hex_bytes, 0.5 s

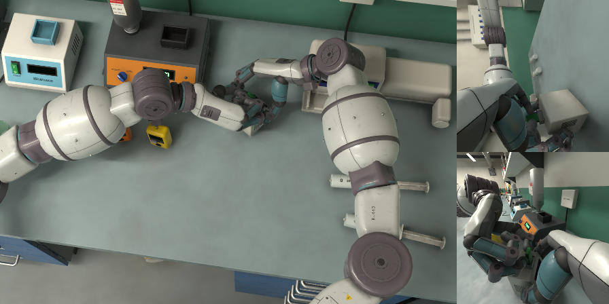R 39 1255 587, -40 81 -42, -72 0 69, 70, tips 22 12 153, 30 103 155, 6 103 154. L 39 1200 583, 61 49 62, -73 4 68, 5, tips 24 -39 133, 27 -73 136, 9 -55 81. Camera 1312, -1 94 35, 100 2 0

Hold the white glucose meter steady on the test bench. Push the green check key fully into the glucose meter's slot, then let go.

80080080080080080088A8008008008008008008008008008247FA80C800800800FFF80C7AF7D981884C7CF8007FC7F2
